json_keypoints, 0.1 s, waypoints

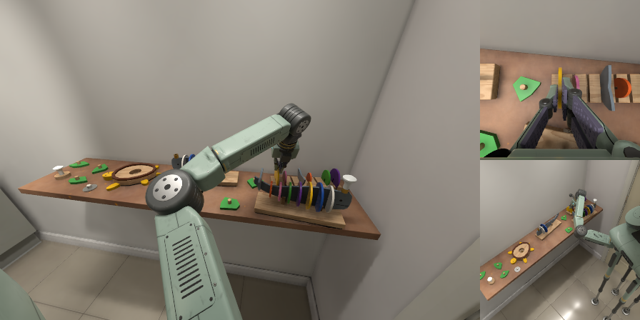R 802 194 100, 41 21 -89, 45 -89 -1, 5. Base. Head 30 28. Camera 235 46 427, 77 45 -46, 50 -86 0
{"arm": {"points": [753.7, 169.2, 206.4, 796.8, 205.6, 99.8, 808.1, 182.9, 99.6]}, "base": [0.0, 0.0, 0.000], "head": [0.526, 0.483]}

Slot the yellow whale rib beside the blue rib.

{"arm": {"points": [748.9, 178.2, 276.6, 792.9, 211.8, 169.7, 802.0, 194.0, 169.7]}, "base": [0.3, -0.6, -0.001], "head": [0.515, 0.484]}
